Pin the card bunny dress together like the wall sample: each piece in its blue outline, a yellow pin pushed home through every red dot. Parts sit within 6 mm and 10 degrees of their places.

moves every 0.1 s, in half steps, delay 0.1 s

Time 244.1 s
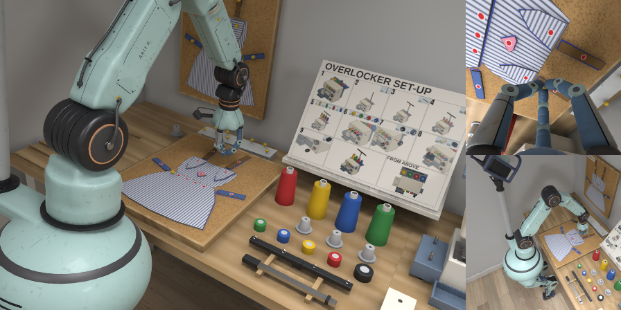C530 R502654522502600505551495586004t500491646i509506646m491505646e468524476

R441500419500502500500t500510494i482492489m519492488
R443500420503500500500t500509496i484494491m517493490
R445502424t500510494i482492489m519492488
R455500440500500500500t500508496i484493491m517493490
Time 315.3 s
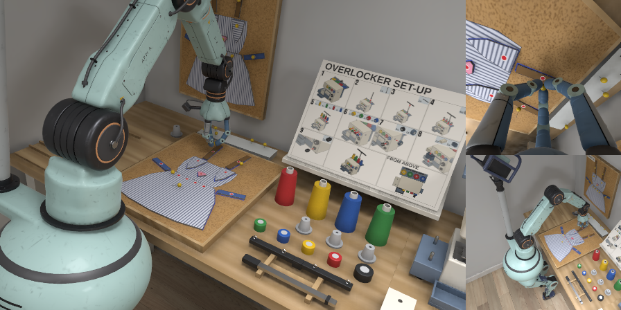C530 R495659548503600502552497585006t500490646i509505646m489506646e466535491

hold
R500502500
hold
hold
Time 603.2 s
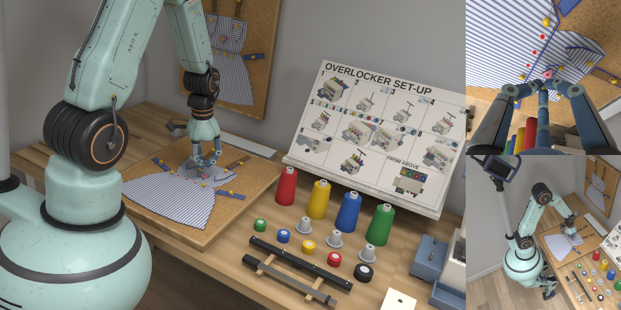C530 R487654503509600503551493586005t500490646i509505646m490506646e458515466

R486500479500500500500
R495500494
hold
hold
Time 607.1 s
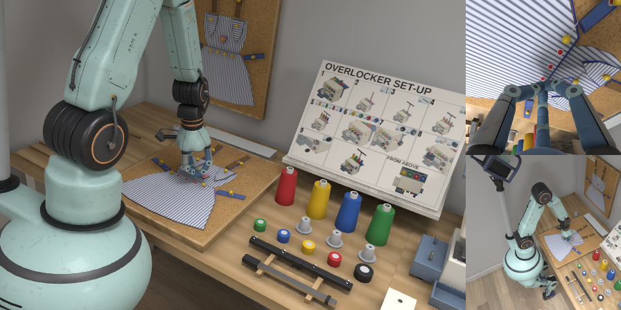C530 R484659499509600503552493585000t500496643i506504645m492503645e460517469

R500506500t500513492i479488484m521489485
R502508501499500502500t500509495i484491489m516493490
R502510501499500502500t500504498i489496494m510496494
R502510501499500502500m511495493
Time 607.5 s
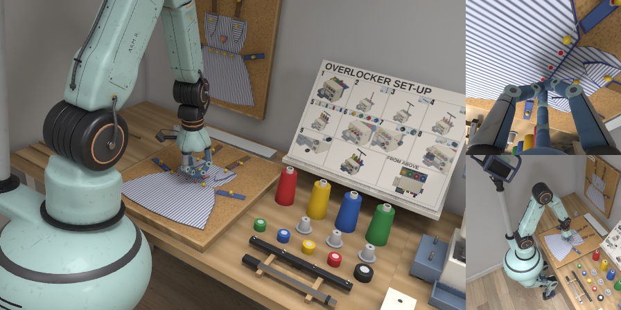C530 R484660500508600502552494585000t500497643i506502645m491503645e461517470

R500514500t500500501i494498497m507498496
R499516502499500504500t500499501i496498498m507499497
R499514502t500501500i494497497m505499498
R501510498t500503498i492496495m506498497
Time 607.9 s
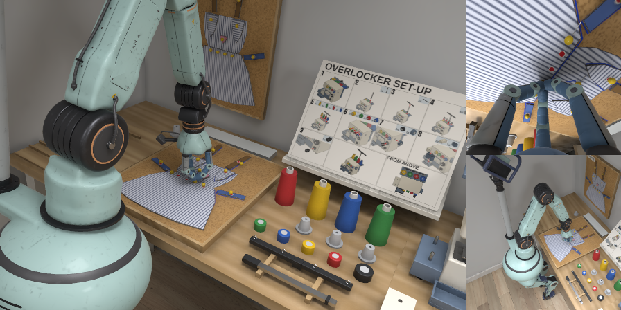C530 R484662500506600501552496585000t500495645i508504646m492503645e462519472

R501510498499500502500t500496502i497499501m497503502
R500510500t500498501i499500500m500500501
R500512500499500502500t500502500i496497498m504498498
Rm505497497
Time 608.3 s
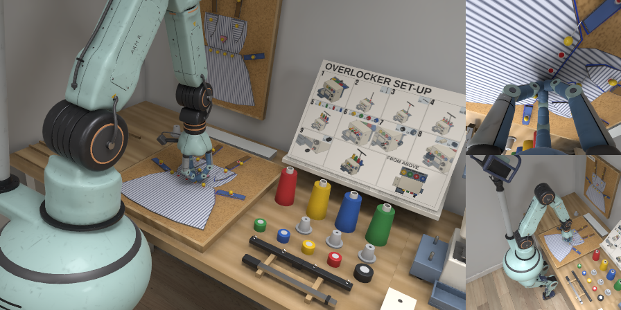C530 R484663500505600501552496585000t500495645i506503645m492505645e463519472

hold
hold
R501502498t500501500i498498499m502498499
R502492501t500499500i500499500m500499500
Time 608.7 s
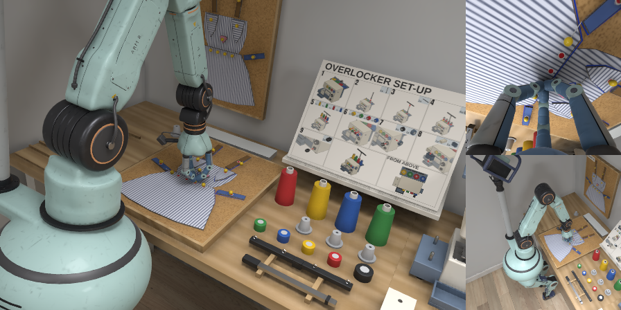C530 R484663500505600501552497585000t500495645i507505646m492505645e463519472

R501480508500498500500t500498499i501500499m498501500
R501468518500490500500t500493500i505503500m495503500
R503474522497470500500t500491501i507504501m495503501
R503486525496450502500t500492501
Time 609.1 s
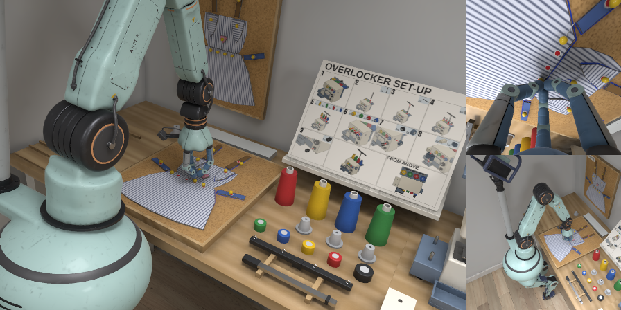C530 R485658502505600501547497588005t500491645i509505645m490506645e460517470

R504496524498440503500t500495501m497502501
R504502521499438502500t500497501i502501500m498501501
R504502518499438502500
R501502518498438503500
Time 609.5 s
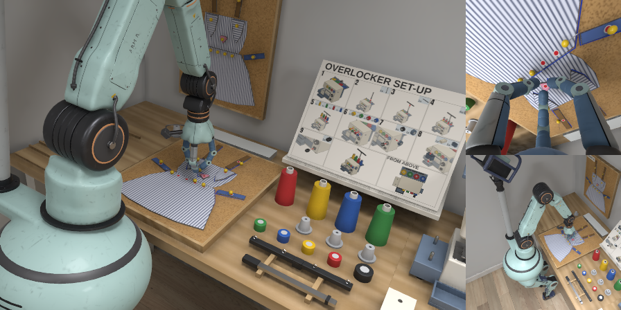C530 R485657507504600500504500600016t500484646i514508646m486508646e461518471

R503502520498438503500
R504504518499438502500
R504502518499438502500
R502502517499438502500
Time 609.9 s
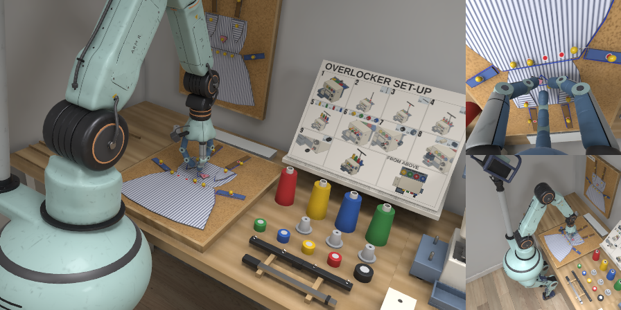C530 R486658511502600500458501591017t500483647i514508646m486508647e462520474

R504502518500438503500
R502502517500440503500
R502502514499450502500
R501502511499464502500
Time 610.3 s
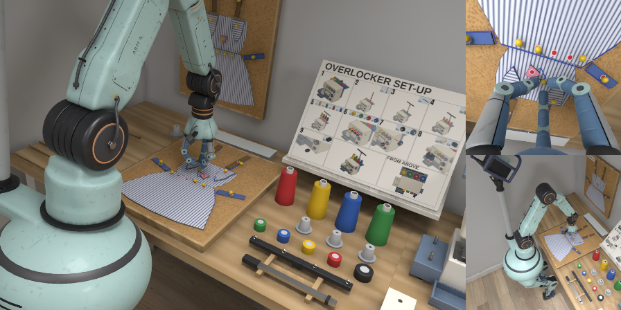C530 R486658515500600500423501563017t500483647i514508646m486508647e463522476

R501502506502482501500
R502500501
R500500500500500500500
R500500500
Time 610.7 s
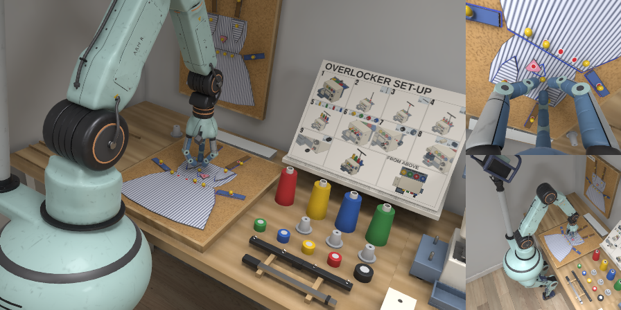C530 R487658516500600500415500553017t500483647i514508646m486508647e463522476

hold
hold
R500510500
R502520501
